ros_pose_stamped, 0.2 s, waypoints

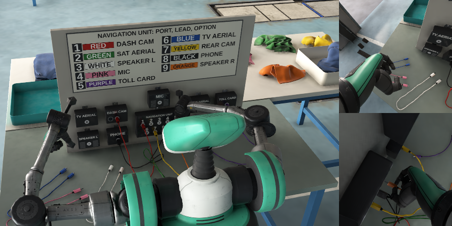R 643 -72 81, 23 56 -80, 2 -82 -57, 1, tips 18 34 106, 18 57 108, 7 45 62, -10 43 56, -22 42 51. L 459 397 247, 11 -41 -91, -61 -74 26, 12, tips 17 -28 107, 17 -66 108, 6 -44 75, -10 -40 66, -22 -39 59. Base. Camera -829 367 1272, 79 -23 -57, -25 -97 3
right_pose: {position: {x: 0.6429, y: -0.0719, z: 0.0809}, orientation: {x: -0.947, y: 0.028, z: -0.114, w: 0.298}}
right_gripper: {position: 0.0015}
right_thumb: {thumb_x: 0.0178, thumb_y: 0.0343, thumb_z: 0.1065}
right_index: {index_x: 0.0184, index_y: 0.0566, index_z: 0.1085}
right_middle: {middle_x: 0.0067, middle_y: 0.0449, middle_z: 0.0620}
right_ring: {ring_x: -0.0100, ring_y: 0.0428, ring_z: 0.0557}
right_little: {little_x: -0.0219, little_y: 0.0420, little_z: 0.0506}
left_pose: {position: {x: 0.4593, y: 0.3967, z: 0.2470}, orientation: {x: 0.927, y: -0.309, z: 0.118, w: 0.180}}
left_gripper: {position: 0.0119}
left_thumb: {thumb_x: 0.0175, thumb_y: -0.0279, thumb_z: 0.1066}
left_index: {index_x: 0.0174, index_y: -0.0660, index_z: 0.1075}
left_middle: {middle_x: 0.0063, middle_y: -0.0436, middle_z: 0.0747}
left_ring: {ring_x: -0.0101, ring_y: -0.0405, ring_z: 0.0662}
left_little: {little_x: -0.0216, little_y: -0.0389, little_z: 0.0594}
base: {forward: 0.0000, left: 0.0000, turn_left: 0.000}

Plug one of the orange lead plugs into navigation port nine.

right_pose: {position: {x: 0.6481, y: -0.0708, z: 0.0805}, orientation: {x: -0.947, y: 0.028, z: -0.116, w: 0.298}}
right_gripper: {position: 0.0000}
right_thumb: {thumb_x: 0.0181, thumb_y: 0.0446, thumb_z: 0.1013}
right_index: {index_x: 0.0204, index_y: 0.0466, index_z: 0.1025}
right_middle: {middle_x: 0.0067, middle_y: 0.0449, middle_z: 0.0619}
right_ring: {ring_x: -0.0102, ring_y: 0.0428, ring_z: 0.0558}
right_little: {little_x: -0.0222, little_y: 0.0417, little_z: 0.0510}
left_pose: {position: {x: 0.4593, y: 0.3967, z: 0.2469}, orientation: {x: 0.927, y: -0.309, z: 0.118, w: 0.180}}
left_gripper: {position: 0.0117}
left_thumb: {thumb_x: 0.0174, thumb_y: -0.0275, thumb_z: 0.1065}
left_index: {index_x: 0.0168, index_y: -0.0667, index_z: 0.1073}
left_middle: {middle_x: 0.0062, middle_y: -0.0433, middle_z: 0.0751}
left_ring: {ring_x: -0.0101, ring_y: -0.0405, ring_z: 0.0660}
left_little: {little_x: -0.0213, little_y: -0.0394, little_z: 0.0589}
